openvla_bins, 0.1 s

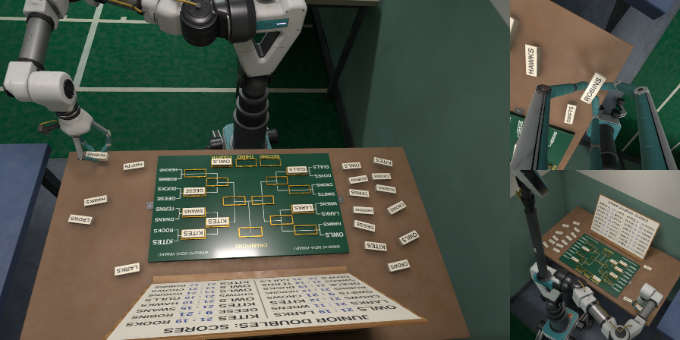R -511 -53 1016, -7 50 86, 2 -86 50, 26, tips 0 -22 199, 15 10 198, -15 10 198. Base. Camera 1743, 8 -50 -87

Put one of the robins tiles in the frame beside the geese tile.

145 130 128 128 127 127 17 128 128 128 125 129 127 131 130 127 128 128 128
